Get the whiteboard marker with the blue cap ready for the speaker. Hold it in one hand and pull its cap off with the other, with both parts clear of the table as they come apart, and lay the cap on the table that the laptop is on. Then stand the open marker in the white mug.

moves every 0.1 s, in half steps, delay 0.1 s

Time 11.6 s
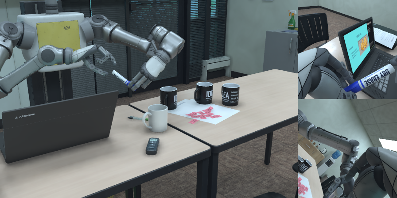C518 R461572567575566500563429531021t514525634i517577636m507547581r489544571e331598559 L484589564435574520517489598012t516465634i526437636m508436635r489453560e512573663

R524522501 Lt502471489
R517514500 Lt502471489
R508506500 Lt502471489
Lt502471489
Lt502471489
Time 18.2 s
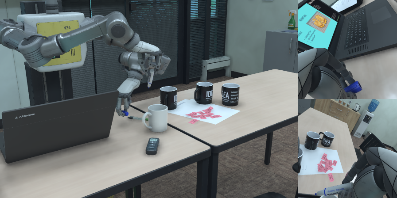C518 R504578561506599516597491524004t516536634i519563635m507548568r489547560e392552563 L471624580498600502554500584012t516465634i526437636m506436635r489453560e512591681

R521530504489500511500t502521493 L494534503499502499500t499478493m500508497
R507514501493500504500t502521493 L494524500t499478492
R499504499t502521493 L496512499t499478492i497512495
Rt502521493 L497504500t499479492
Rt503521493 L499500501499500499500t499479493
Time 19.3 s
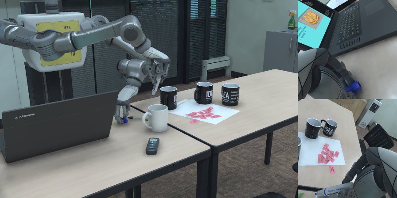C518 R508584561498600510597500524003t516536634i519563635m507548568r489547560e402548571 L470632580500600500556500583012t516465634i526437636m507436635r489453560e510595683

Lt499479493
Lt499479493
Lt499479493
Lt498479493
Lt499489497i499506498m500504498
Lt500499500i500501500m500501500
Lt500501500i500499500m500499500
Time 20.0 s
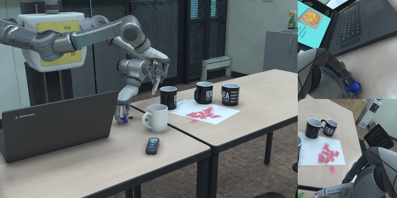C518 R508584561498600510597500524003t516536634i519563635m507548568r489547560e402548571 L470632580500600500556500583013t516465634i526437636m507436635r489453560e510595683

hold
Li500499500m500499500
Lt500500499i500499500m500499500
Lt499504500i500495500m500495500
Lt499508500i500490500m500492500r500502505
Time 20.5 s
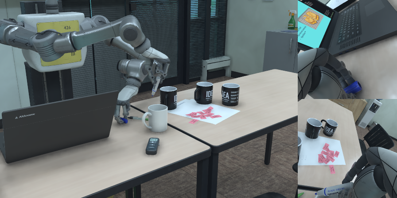C518 R508584561498600510597500524003t516536634i519563635m507548568r489547560e402548571 L470632580500600500556500583017t516467634i526435636m507434635r489453560e510595683

Li500490500m500492500r500501505
Rt505520493 Lt499503500r500501506
Rt505520493 Lr500501505
Rt506520493 Lm500499500r500501505
Rt506520493 Lr500502504
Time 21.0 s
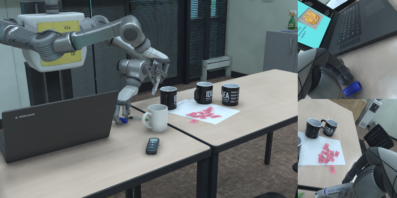C518 R508584561498600510597500524003t516536634i519563635m507548568r489547560e402548571 L470632580500600500556500583034t514474634i526424636m507425635r489455567e510595683

Rt506520493
Rt506520493
Rt506520493
Rt506520493
Rt506520493
Rt506520493
R496498501499500499500t507520493 L497490500
R496498501494500497500t507520493 L497476500
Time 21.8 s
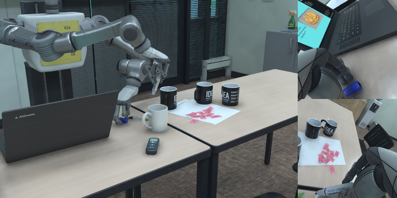C518 R508584561498600509597500524003t516536634i519563636m507548568r489547560e402548571 L470632580500600500556500583034t514474634i526424636m507425635r489457571e510595683

R496498501491498494500t507520493 L499458504
R497498503486494492500t507520493 L499440510
R497498503482492490500t507520493 L499432524
R497498503480492489500t507520493 L500434542
R496498501480494489500t507520493 L499444561
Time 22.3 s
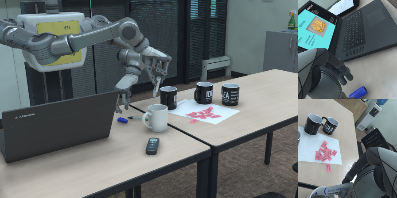C518 R509584561504600497596497528003t516536634i519563636m507548568r489547560e399551568 L470618584500600500556500583034t514474634i526424636m507425635r489457571e513590683

R496498501480494489500t508520493 L502452575
R499500501480492489500t508520493 L504456582
R499500501479492490500t508520493 L504458582
R499500501479494490500t508520493e489506492 L504460579
R497500500480494489500t508520493 L502462578
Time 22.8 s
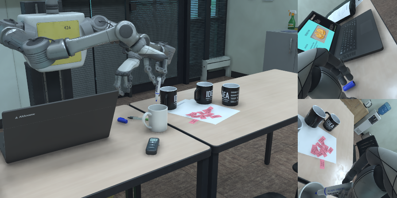C518 R509584560514597478593494535003t516536634i519563636m507548568r489547560e394554565 L472605604501600499556501583034t514474634i526424636m507424635r489457571e520582699

R497500500484494490500t508521493 L501466565
R496498501490496493500t508521493 L500476545
R496500501494498497500t509520493 L499486527
R497500500t509520493
Rt509521493
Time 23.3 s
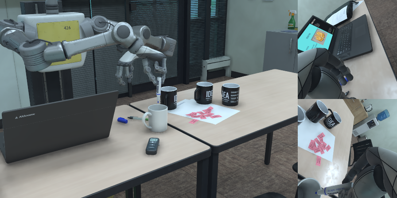C518 R509584559521593468592493539003t516536634i519563636m507548568r489547560e391556562 L473599617500600500556500583034t514474634i526424636m507425635r489457571e523575713

Rt509521493 L497498500
Rt509521493
R496504501t509520492
R496518501t509520492
R494538503t509520492
R494560506t509520493
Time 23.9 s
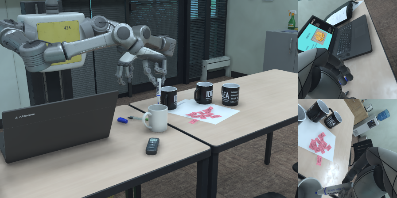C518 R509586559521593468592493539003t516537634i519564636m507548568r489547560e390557563 L472599617500600500556500583034t514474634i526424636m507424635r489457571e523575713

R493574507499500499500t510520493
R493576507t510520493
R492566506t510520493
R493550504t510520493
R493534504t510520493
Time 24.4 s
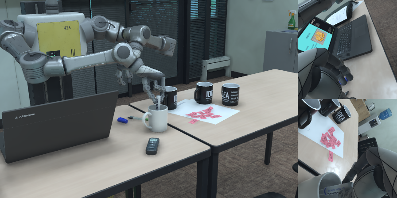C518 R508605561521592468592493539003t516537634i519564636m507548568r489547560e388569564 L473599617500600500556500583034t514474634i526424636m507425635r489457571e523575713

R496518504t510520493
R497508503t510520493
Rt510520493
Rt510520493
R497496500t510520493
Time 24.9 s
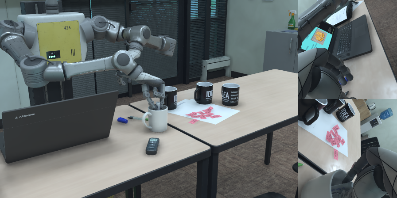C518 R508610561521592468592493539003t516537634i519564636m507548568r489547560e388573565 L473599617500600500556500583034t514474634i526424636m507424635r489457571e523575713

Rt510520493
Rt510520493
Rt508515495i501484494
Rt503505499i500495499
Rt500499500i500501500
hold
Rt500499500
Ri500500499
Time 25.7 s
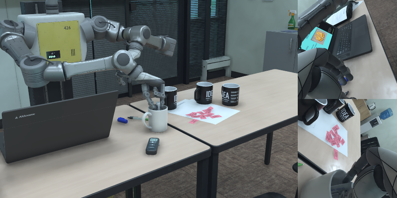C518 R508610561521592468592493539006t516535634i519566636m507548568r489547560e388573565 L472599617500600500556500583034t514474634i526424636m507424635r489457571e523575713

Rt500498500i500502500
Rt499495500i499507500m500499504r500499503
Rt499495500i498506500m500499506r500499506
Rt500497500i498503500m500500506r500499506
Rm500500507r500499506
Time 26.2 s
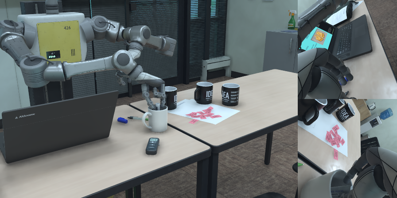C518 R508610561521592468592493539013t515530634i518571636m507547571r489546563e388573565 L472599617500600500556500583034t514474634i526424636m507424635r489457571e523575713

Rm500500506r500499505
Rm500499504r500499504
Ri499500500m500500502r500499502
hold
R497496500
R497486500m499500501
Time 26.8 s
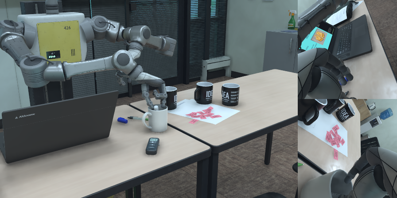C518 R508610561521592468592493539014t515529634i516572636m507547579r489544571e388573565 L472599617500600500556500583034t514474634i526424636m507424635r489457571e523575713

R499470499
R499450499501500501500
R496434499e508454491
R486424500
R475422503
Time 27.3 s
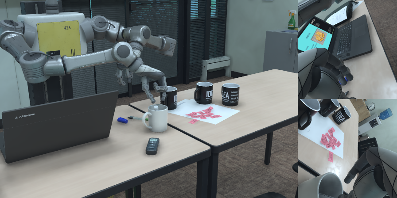C518 R508601561521593468592493539014t515529634i516572636m506547580r489544571e388566563 L473599617500600500556500583034t514474634i526424636m507424635r489457571e523575713

R465428507 L497498500
R462436510
R469452509
R479468507
R489484503
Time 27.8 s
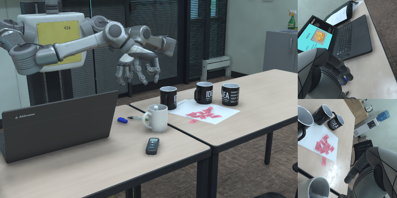C518 R500583563521592468592493539014t515529634i516572636m506547580r489544571e383558558 L472599617500600500556500583034t514474634i526424636m507424635r489457571e523575713

hold
hold
hold
hold
hold
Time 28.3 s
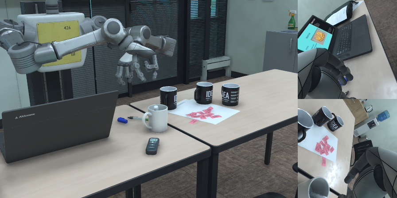C518 R499581563521593468592493539014t515529634i516572636m506547580r489544571e382557557 L473599617500600500556500583034t514474634i526424636m507424635r489457571e523575713

hold
hold
hold
hold
hold
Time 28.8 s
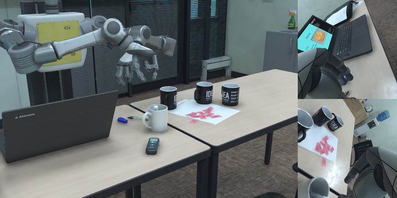C518 R499581563521593468592493539014t515529634i516572636m506547580r489544571e382557557 L473599617500600500556500583034t514474634i526424636m507424635r489457571e523575713

hold
hold
hold
hold
hold
hold
Ri501500499
hold
hold
Ri499500500
done
